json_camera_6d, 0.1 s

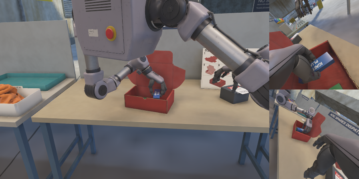R 425 -19 910, -10 84 54, -59 -49 64, 83, tips 15 -2 125, 25 96 125, 5 96 125, -15 96 122, -38 93 107. L 132 28 1130, 3 95 31, -98 -4 20, 32, tips 15 -23 124, 22 -69 126, 5 -70 125, -13 -69 122, -32 -68 109. Base. Camera 520, -4 -93 -37
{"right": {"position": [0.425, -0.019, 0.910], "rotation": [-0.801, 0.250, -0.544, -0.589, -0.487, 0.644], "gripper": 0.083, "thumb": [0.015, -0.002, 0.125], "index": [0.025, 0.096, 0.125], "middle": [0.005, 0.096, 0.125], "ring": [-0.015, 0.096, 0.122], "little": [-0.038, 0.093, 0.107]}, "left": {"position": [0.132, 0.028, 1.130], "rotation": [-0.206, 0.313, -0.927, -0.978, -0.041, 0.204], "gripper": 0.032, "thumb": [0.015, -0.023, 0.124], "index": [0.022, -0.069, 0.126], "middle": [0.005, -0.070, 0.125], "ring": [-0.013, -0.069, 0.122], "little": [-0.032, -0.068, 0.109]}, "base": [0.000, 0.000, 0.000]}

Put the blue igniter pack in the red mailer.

{"right": {"position": [0.425, -0.019, 0.910], "rotation": [-0.801, 0.249, -0.544, -0.589, -0.488, 0.644], "gripper": 0.083, "thumb": [0.015, -0.002, 0.125], "index": [0.025, 0.096, 0.125], "middle": [0.005, 0.096, 0.125], "ring": [-0.015, 0.096, 0.122], "little": [-0.038, 0.095, 0.107]}, "left": {"position": [0.132, 0.065, 1.145], "rotation": [-0.205, 0.318, -0.926, -0.978, -0.036, 0.204], "gripper": 0.017, "thumb": [0.016, -0.037, 0.121], "index": [0.021, -0.060, 0.123], "middle": [0.005, -0.070, 0.125], "ring": [-0.013, -0.066, 0.121], "little": [-0.033, -0.067, 0.109]}, "base": [0.000, 0.000, 0.000]}
